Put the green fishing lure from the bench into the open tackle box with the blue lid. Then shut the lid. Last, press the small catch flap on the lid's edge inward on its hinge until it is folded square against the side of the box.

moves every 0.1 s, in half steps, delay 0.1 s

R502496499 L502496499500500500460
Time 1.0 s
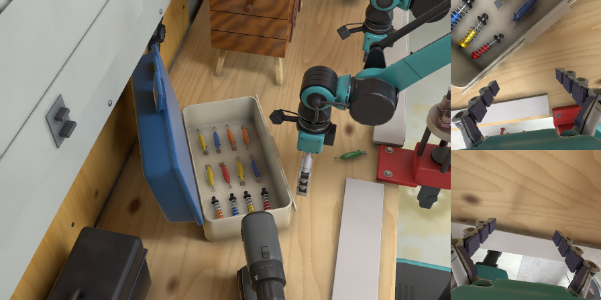C549 R591739521500600500523500597116e656604506 L544739441500600500523500597116e623614422

L517488510500494500460
L540474524499484498460
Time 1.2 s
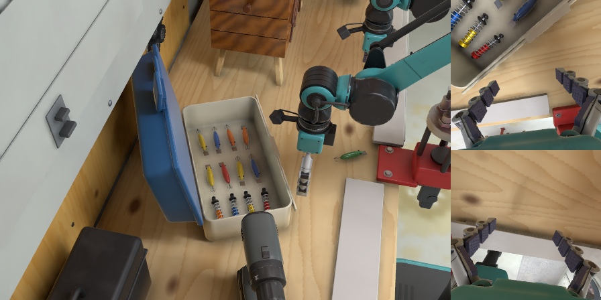C549 R591739521500600500523500597116e656604506 L545739441500600500522500598110e623614423

L568460541501474496460
L586450552500464494467
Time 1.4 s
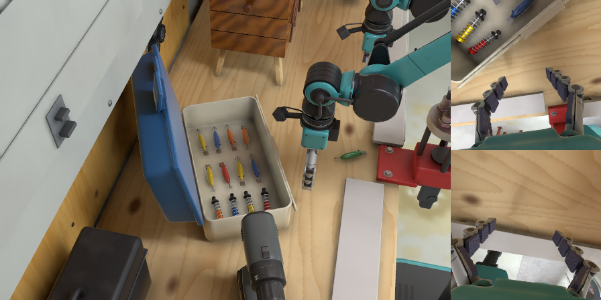C549 R591739521500600500523500597116e656604506 L549736444501600500515500599069e627611423

L591452557500458494500
L587464556500454494500
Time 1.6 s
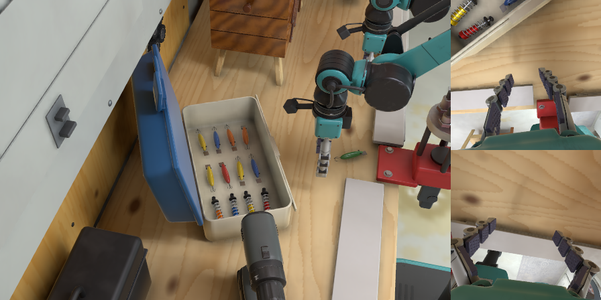C549 R591739521500600500523500597116e656604506 L557732449503600500503500600055e632607424

R502498499 L584488559502454491500
L583518566502454491500
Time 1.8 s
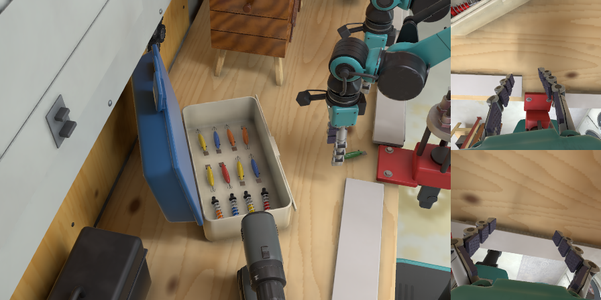C549 R591739521500600500523500597116e656604506 L564730454504600501490500599055e636605426

L575540566502460493500
L558552556500468494500
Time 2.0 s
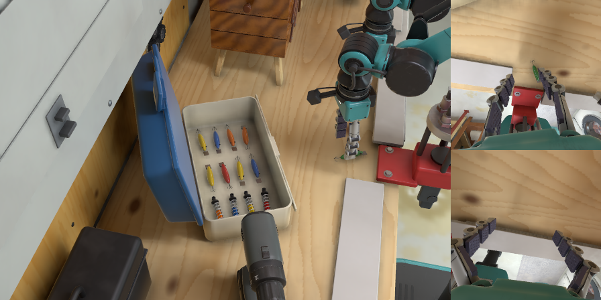C549 R591739521500600500523500597116e656604506 L571734460506600502477500597055e637605428

L538544537501480496500
L518526518
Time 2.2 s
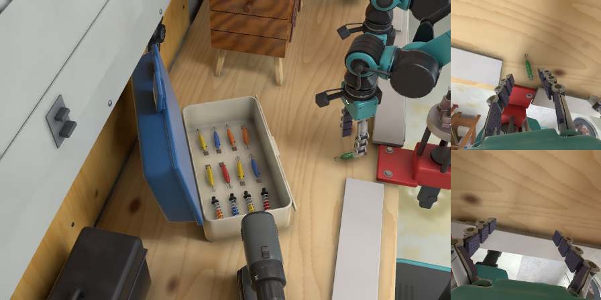C549 R591739522500600500523500597116e656604506 L574738464507600502470500595055e635607431

L508510506
L504500499
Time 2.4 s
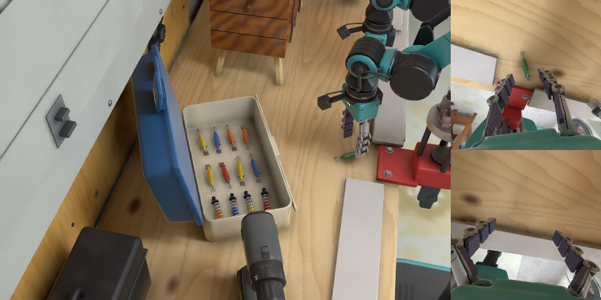C549 R591739522500600500523500597116e656604506 L575740465508600502468500595055e634608432

hold
hold
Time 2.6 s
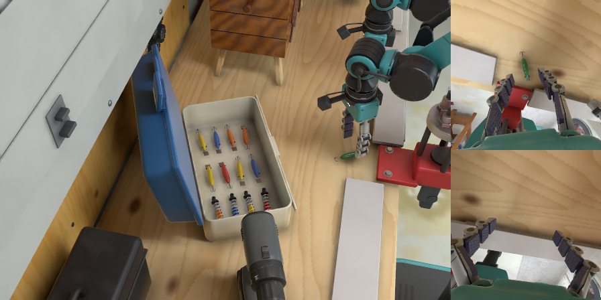C549 R591739521500600500523500597116e656604506 L575740465508600502468500595055e634608432

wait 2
L502496499
L503494497
hold
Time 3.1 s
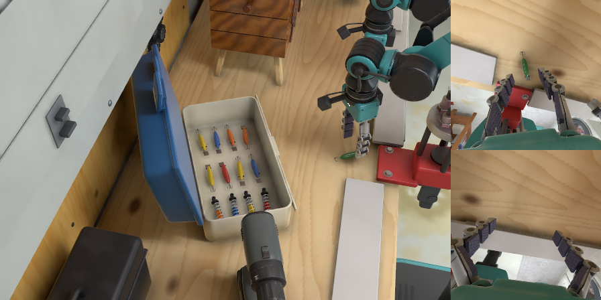C549 R591739522500600500523500597116e656604506 L575740465508600502468500595055e634608432

hold
hold
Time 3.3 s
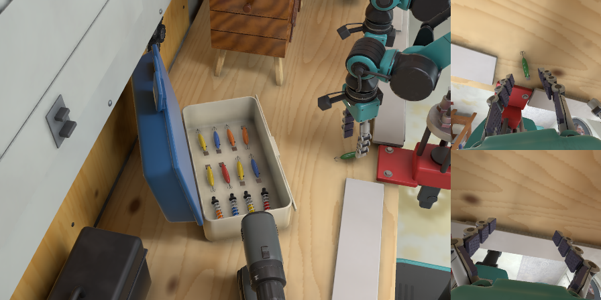C549 R591739522500600500523500597116e656604506 L575739465508600502468500595055e634607432

L502500499500500500474
L502518499500504500500
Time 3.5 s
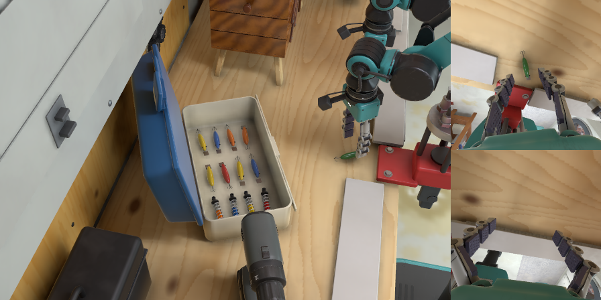C549 R591739522500600500523500597116e656604506 L575739464508600502468500595055e634607432

L504538499500508500500
L504550499
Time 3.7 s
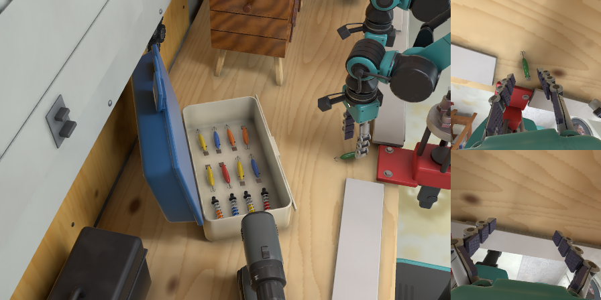C549 R591739521500600500523500597116e656604506 L576742465508600502470500595031e633609433

L502548499
L502530499
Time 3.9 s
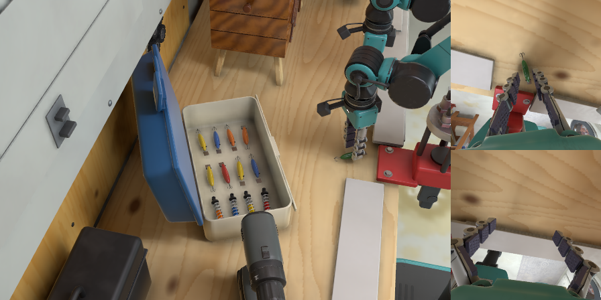C549 R591739522500600500523500597116e656604506 L576747465508600502472500596029e630612434

hold
L504502499
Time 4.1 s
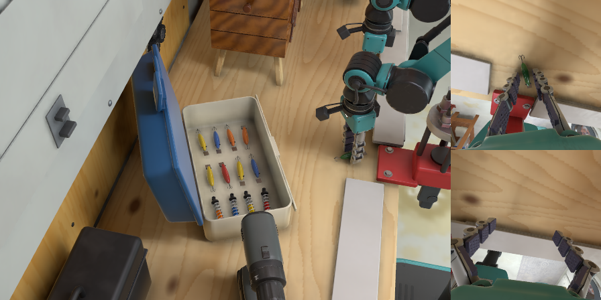C549 R591739522500600500523500597116e656604506 L575749465508600502472500596029e628613435

hold
hold
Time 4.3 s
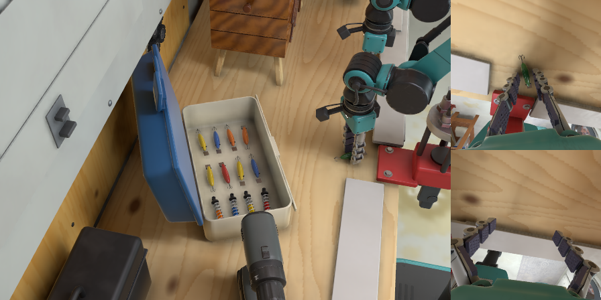C549 R591739522500600500523500597116e656604506 L576749465508600502472500596029e628613435

hold
L501496498500500500470
L501496498
hold
